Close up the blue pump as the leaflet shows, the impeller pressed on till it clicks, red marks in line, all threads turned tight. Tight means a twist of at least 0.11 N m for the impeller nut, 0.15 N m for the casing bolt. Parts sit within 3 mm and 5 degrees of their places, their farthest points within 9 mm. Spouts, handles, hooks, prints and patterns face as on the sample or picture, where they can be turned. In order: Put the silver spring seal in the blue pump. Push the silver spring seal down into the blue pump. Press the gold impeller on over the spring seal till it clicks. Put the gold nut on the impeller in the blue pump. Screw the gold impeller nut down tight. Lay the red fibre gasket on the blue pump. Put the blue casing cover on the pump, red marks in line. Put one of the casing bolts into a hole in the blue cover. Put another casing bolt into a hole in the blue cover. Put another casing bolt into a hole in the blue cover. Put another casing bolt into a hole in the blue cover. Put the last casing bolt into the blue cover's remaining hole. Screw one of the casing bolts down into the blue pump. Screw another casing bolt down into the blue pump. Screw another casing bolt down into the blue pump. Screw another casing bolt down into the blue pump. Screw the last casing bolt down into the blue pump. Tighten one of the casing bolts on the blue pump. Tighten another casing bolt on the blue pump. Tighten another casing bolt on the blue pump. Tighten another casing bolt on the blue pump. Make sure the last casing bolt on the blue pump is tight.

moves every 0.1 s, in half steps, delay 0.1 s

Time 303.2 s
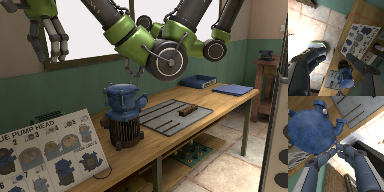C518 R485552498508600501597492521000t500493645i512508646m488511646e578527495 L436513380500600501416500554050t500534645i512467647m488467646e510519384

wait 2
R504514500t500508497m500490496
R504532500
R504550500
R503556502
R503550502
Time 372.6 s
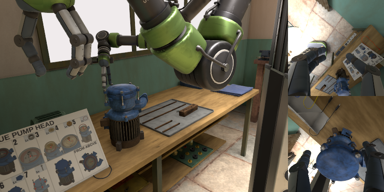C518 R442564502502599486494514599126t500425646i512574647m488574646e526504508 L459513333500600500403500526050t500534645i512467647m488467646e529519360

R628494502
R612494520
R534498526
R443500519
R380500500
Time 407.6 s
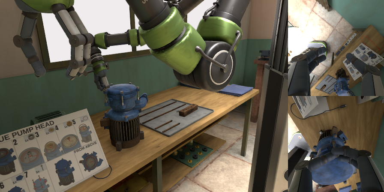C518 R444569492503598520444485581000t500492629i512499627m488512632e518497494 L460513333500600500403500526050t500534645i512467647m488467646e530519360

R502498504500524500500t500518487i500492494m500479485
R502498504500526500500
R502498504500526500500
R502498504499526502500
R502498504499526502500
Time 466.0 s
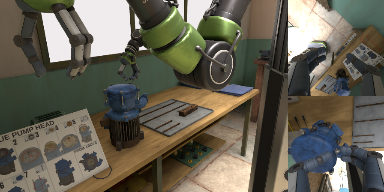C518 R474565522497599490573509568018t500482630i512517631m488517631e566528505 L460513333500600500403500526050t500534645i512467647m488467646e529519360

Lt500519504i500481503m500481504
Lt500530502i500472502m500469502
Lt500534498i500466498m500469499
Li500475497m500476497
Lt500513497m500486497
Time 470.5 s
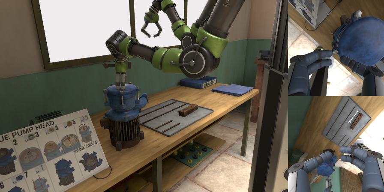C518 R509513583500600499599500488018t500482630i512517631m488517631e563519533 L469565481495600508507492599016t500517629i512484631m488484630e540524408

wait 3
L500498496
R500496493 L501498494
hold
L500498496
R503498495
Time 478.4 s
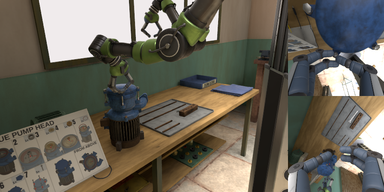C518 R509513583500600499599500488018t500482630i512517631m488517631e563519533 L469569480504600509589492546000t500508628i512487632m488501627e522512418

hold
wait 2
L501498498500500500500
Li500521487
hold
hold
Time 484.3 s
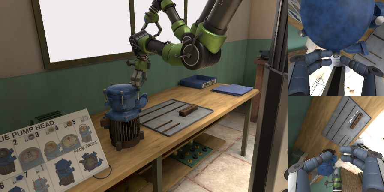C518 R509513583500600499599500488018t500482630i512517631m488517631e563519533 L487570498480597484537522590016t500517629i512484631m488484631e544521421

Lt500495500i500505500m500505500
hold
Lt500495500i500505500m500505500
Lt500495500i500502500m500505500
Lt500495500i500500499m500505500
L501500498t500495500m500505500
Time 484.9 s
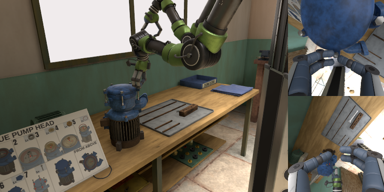C518 R509513583500600499599500488018t500482630i512517631m488517631e563519533 L487570498480597484537522590004t500510630i512487631m488491631e544521421

Lt500499500i500501500m500500499
Lt500493495i500508497m500505497
Lt500487489i500514493m500509493
Lt500482484i500518489m500514491
Lt500484487i500518489m500510493
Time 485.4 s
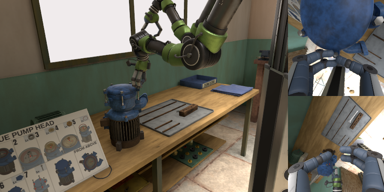C518 R509513583500600499599500488018t500482630i512517631m488517631e563519533 L487570498480597484537522590000t500507627i512486631m488499626e544521422

Lt500484488i500520488
Lm500507496
hold
Lt500484489
hold
hold
hold
Li500521487
hold
hold
hold
hold
hold
Lt500485490i500522486m500507495
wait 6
Li500522484
hold
hold
L500500496500508500500
L499500494500518500500
L500500493500526500500
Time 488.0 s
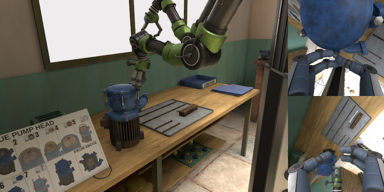C518 R509513583500600499599500488018t500482630i512517631m488517631e563519533 L487570498480597485539522589000t500507627i512486632m488501627e544521422

L500500493500530500500
L500500493500532500500
L500500493500530500500t500485491
L499500494500526500500
L499502494500520500500
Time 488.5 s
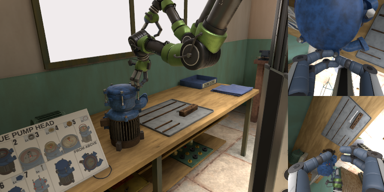C518 R509513583500600499599500488018t500482630i512517631m488517631e563519533 L487569498477597489556522580000t500507628i512486632m488501627e543521421

L502498497500494500500t500485491i500523482
hold
hold
hold
hold
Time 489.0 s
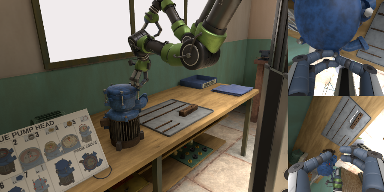C518 R509513583500600499599500488018t500482630i512517631m488517631e563519533 L487569498477597489555522580000t500507628i512486632m488501627e543521421

L500500496500508500500
L500500496500514500500
L500500496500514500500
hold
Lt500486492i500524481
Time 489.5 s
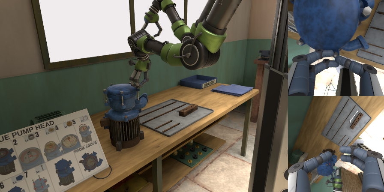C518 R509513583500600499599500488018t500482630i512517631m488517631e563519533 L487569498477597490559522577000t500507628i512486632m488501627e543521421

hold
hold
L502500497500496500500t500493496i500514491m500504497
L502500497500492500500t500500499i500501500m500501500
L502500497500492500500t500502500i500498500m500498500
Lt500503500i500497500m500497500
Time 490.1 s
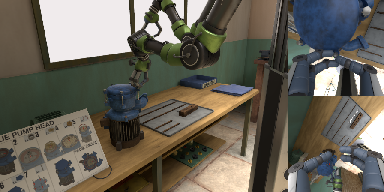C518 R509513583500600499599500488018t500482630i512517631m488517631e563519533 L487569498477597490558522579000t500507628i512486632m488501627e543521421

Lt500504500i500495500m500496499
L501498498t500508501i500493499m500486502
Lt500509502i500497499m500486503
L501494498i500501499m500488503
L501490498t500503501
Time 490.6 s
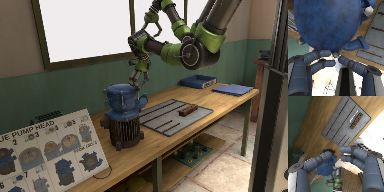C518 R509513583500600499599500488018t500482630i512517631m488517631e563519533 L487569498477597489557522579015t500516629i512480631m488488629e543521421

L502484497m500497501
L502478497
L502476497
L502480497
hold
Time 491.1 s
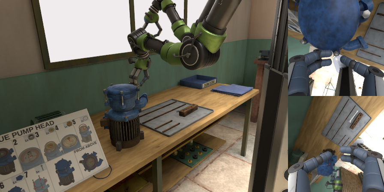C518 R509513583500600499599500488018t500482630i512517631m488517631e563519533 L487566498477597490557522579018t500518629i512483631m488484630e543521421

hold
hold
hold
Rt500492500i500508500m500508500 L501484498t500508500i500492500m500491500
Rt500484502i500517502m500516502 L503466495t500517502i500484502m500483503
Rt500480508i500520508m500520508 L511442486t500520508i500480508m500480508
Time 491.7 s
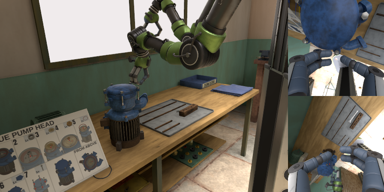C518 R509513583500600499599500488025t500479630i512520631m488520631e563519533 L487564498477597490557522579025t500522630i512480631m488480630e543520422

L524428470
Rt500492505 L540424447i500492505m500492505
L553428430
L560434419
L560440419
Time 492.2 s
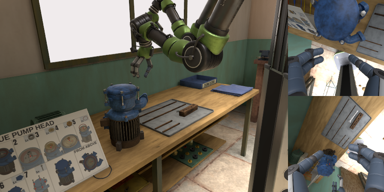C518 R509513583500600499599500488060t500461638i512538639m488538639e563519533 L493550490477597490557522579060t500539637i512462639m488462639e547524416

L553450430
L544458440
L534470457
L524478470
L513488482
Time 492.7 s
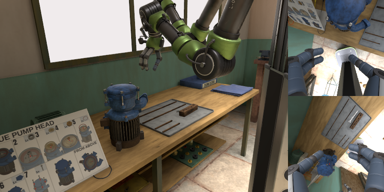C518 R509513583500600499599500488060t500461638i512538639m488538639e563519533 L503541477477597490557522579060t500539638i512462639m488462639e552527410

hold
hold
hold
hold
hold
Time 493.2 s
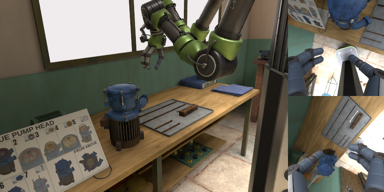C518 R509513583500600499599500488060t500461638i512538639m488538639e563519533 L504540476477597490557522579060t500539638i512462639m488462639e552527409

hold
hold
hold
hold
hold
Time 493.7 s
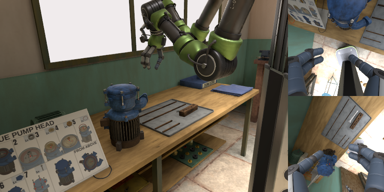C518 R509513583500600499599500488060t500461638i512538639m488538639e563519533 L504540476477597489557522579060t500539638i512462639m488462639e552527409

done
